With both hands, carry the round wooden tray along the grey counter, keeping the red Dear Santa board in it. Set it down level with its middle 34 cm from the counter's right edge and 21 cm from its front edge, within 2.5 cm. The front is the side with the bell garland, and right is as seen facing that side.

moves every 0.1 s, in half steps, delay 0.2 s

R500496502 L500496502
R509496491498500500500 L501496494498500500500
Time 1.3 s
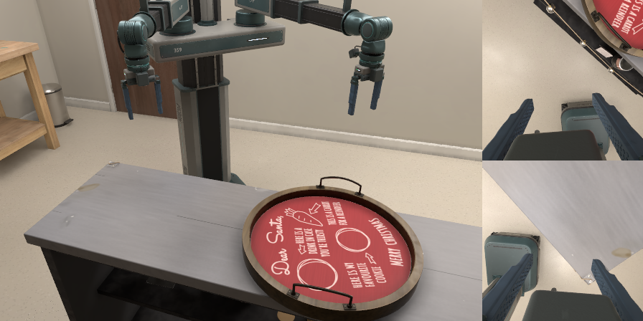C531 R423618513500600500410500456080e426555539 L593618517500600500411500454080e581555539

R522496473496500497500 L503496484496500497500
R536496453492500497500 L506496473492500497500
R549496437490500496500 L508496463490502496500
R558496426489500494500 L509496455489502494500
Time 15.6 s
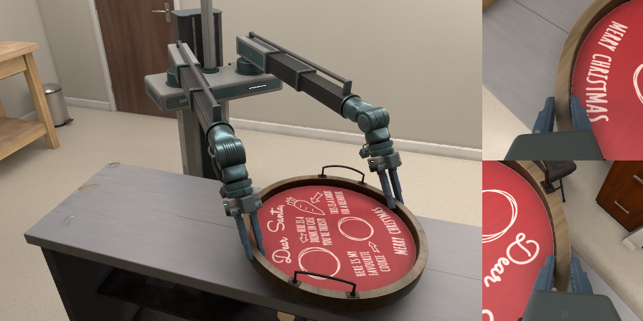C531 R503661404524582448409500458020e484608463 L605661451524582448409500458019e580608507

hold
R489490508 L489490508
R473490514 L473490514
R452490521 L452490523
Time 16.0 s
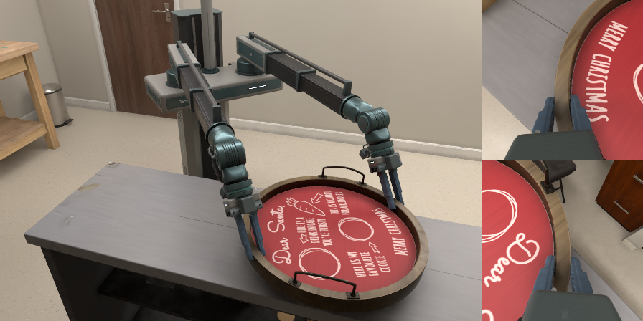C531 R503661404524582448409500458020e484609463 L606661451524582448409500458019e580609507

R437488526 L435488528
R420490532 L420490534
R409490536 L409490538
R405490538 L407490540
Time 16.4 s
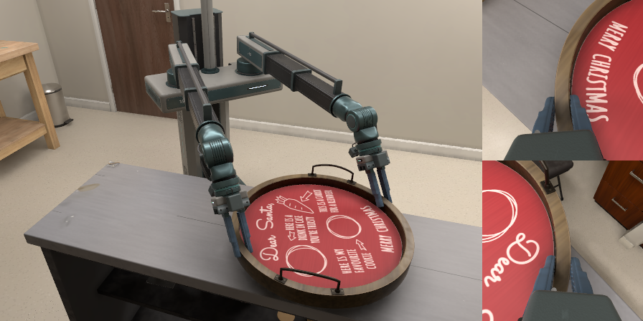C531 R494661408524582448409500458020e475609466 L596661454525582448409500458019e571609511

R403490539 L404490541
R403492537 L405492540
R403492537 L405492540
R405492538 L407492540
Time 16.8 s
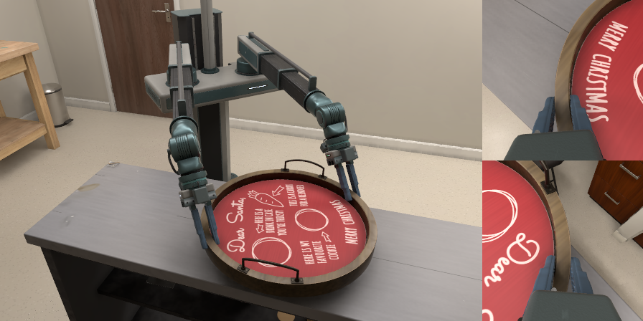C531 R474661415524582448409500458020e457609474 L575661461525582448410500457019e553609519

R403492537 L406492542
R403492537 L406492542
R403492537 L407492540
R403492537 L407492540
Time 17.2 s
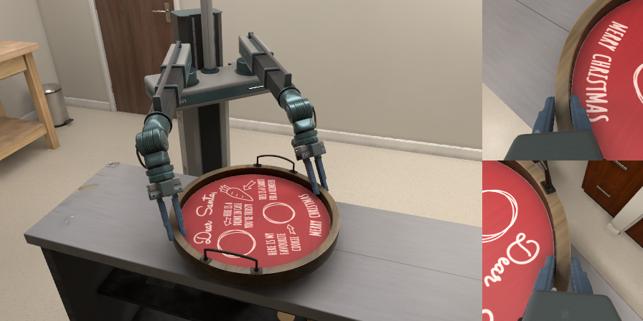C531 R452661423524582448409500458020e438609481 L554661469525582448410500457019e534609527

R403492535 L407492540
R403492535 L406492542
R401492537 L406492542
R403492537 L409494540
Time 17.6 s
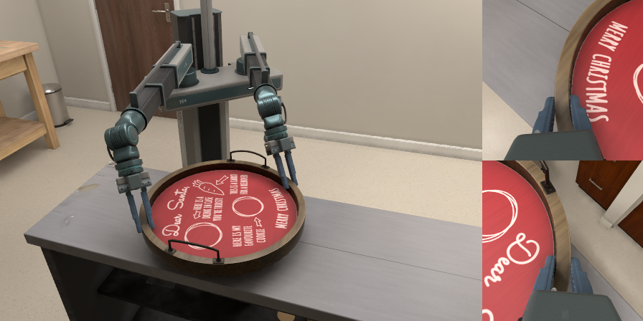C531 R431661430525582448409500458020e420609488 L533661476525582448410500457019e515609534

R401492537 L406494542
R408492534 L413494541
R416492531 L421494536
R431492526 L436494530
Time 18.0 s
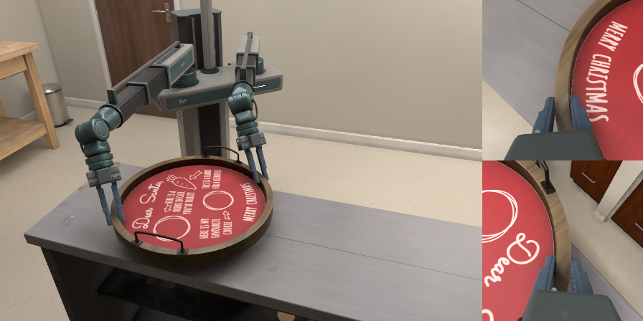C531 R410661438525582448409500458020e402609495 L511660484525582448410500457019e497609542

R440492521 L447494526
R457492515 L462494520
R470492509 L475494516
R483492505 L488494510
